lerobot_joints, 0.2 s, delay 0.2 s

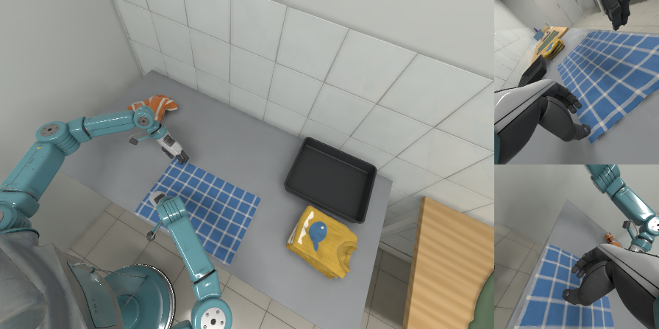R joints 98 10 -79 94 89 -65 -11, 458 105 875, 1 -2 -100, -5 100 -3, 36, tips 15 21 124, 21 72 126, 4 72 125. L joints 92 55 -75 79 107 -67 -47, 602 289 834, -1 2 -100, -41 91 2, 36, tips 15 -21 124, 21 -73 125, 4 -72 125. Torso joints 165. Base. Camera 489 -235 1692, 35 33 -88, 77 -63 7
{"right_j1.pos": 97.6, "right_j2.pos": 9.6, "right_j3.pos": -78.8, "right_j4.pos": 93.9, "right_j5.pos": 88.9, "right_j6.pos": -65.3, "right_j7.pos": -10.7, "right_grip.pos": 38, "right_thumb_x.pos": 14.9, "right_thumb_y.pos": 21.1, "right_thumb_z.pos": 124.3, "right_index_x.pos": 21.2, "right_index_y.pos": 72.2, "right_index_z.pos": 125.6, "right_middle_x.pos": 4.2, "right_middle_y.pos": 72.3, "right_middle_z.pos": 125.3, "left_j1.pos": 92.0, "left_j2.pos": 54.6, "left_j3.pos": -74.8, "left_j4.pos": 79.1, "left_j5.pos": 106.9, "left_j6.pos": -67.0, "left_j7.pos": -47.2, "left_grip.pos": 38, "left_thumb_x.pos": 14.8, "left_thumb_y.pos": -21.3, "left_thumb_z.pos": 124.3, "left_index_x.pos": 21.1, "left_index_y.pos": -72.7, "left_index_z.pos": 125.3, "left_middle_x.pos": 4.2, "left_middle_y.pos": -72.1, "left_middle_z.pos": 125.1, "t1.pos": 165.3, "forward.pos": 0.0, "left.pos": 0.0, "turn_left.pos": 0.0}

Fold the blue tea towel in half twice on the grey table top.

{"right_j1.pos": 95.6, "right_j2.pos": -1.5, "right_j3.pos": -79.8, "right_j4.pos": 87.7, "right_j5.pos": 91.7, "right_j6.pos": -66.1, "right_j7.pos": -20.3, "right_grip.pos": 38, "right_thumb_x.pos": 15.0, "right_thumb_y.pos": 21.1, "right_thumb_z.pos": 124.4, "right_index_x.pos": 21.2, "right_index_y.pos": 72.8, "right_index_z.pos": 125.6, "right_middle_x.pos": 4.1, "right_middle_y.pos": 73.1, "right_middle_z.pos": 125.4, "left_j1.pos": 91.6, "left_j2.pos": 54.7, "left_j3.pos": -74.8, "left_j4.pos": 79.2, "left_j5.pos": 106.9, "left_j6.pos": -66.7, "left_j7.pos": -47.4, "left_grip.pos": 38, "left_thumb_x.pos": 14.9, "left_thumb_y.pos": -21.0, "left_thumb_z.pos": 124.3, "left_index_x.pos": 21.1, "left_index_y.pos": -72.7, "left_index_z.pos": 125.1, "left_middle_x.pos": 4.2, "left_middle_y.pos": -72.0, "left_middle_z.pos": 125.2, "t1.pos": 165.7, "forward.pos": -0.1, "left.pos": -0.1, "turn_left.pos": 0.0}
